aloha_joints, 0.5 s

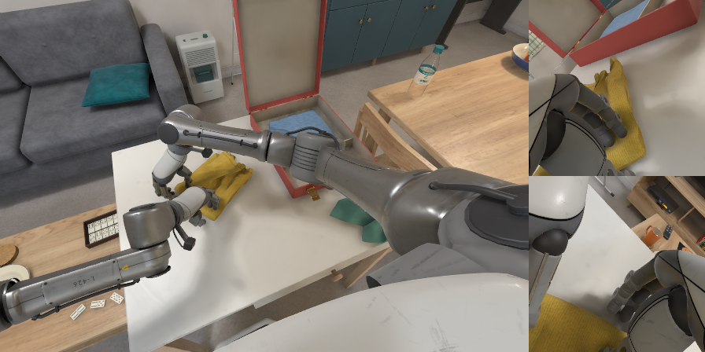R joints 51 17 -52 74 76 -73 -54, 625 25 24, 2 -8 -100, -26 96 -9, 36, tips 14 25 134, 25 77 135, 7 76 135, -11 77 131. L joints 44 37 -86 111 5 -43 59, 513 -28 21, 11 -14 -98, -63 75 -18, 35, tips 14 -25 134, 25 -77 135, 6 -77 136, -11 -77 131. Torso joints 772. Base. Head -24 53. Camera 122 -30 682, 54 -25 -80, -41 -91 0
[0.764, 0.650, -1.492, 1.932, 0.091, -0.756, 1.035, 0.34, 0.014, -0.025, 0.134, 0.025, -0.077, 0.135, 0.006, -0.077, 0.136, -0.011, -0.077, 0.131, 0.896, 0.302, -0.905, 1.298, 1.320, -1.276, -0.938, 0.35, 0.014, 0.025, 0.134, 0.025, 0.077, 0.135, 0.007, 0.076, 0.135, -0.011, 0.077, 0.131, 0.772, 0.000, 0.000, 0.000, -0.425, 0.930]

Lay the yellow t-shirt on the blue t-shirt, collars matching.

[0.763, 0.643, -1.492, 1.920, 0.091, -0.751, 1.034, 0.24, 0.015, -0.030, 0.134, 0.025, -0.069, 0.135, 0.007, -0.070, 0.135, -0.011, -0.072, 0.131, 0.895, 0.305, -0.904, 1.298, 1.322, -1.276, -0.942, 0.26, 0.015, 0.029, 0.134, 0.025, 0.072, 0.135, 0.007, 0.071, 0.135, -0.011, 0.072, 0.131, 0.772, 0.000, 0.000, 0.000, -0.425, 0.930]
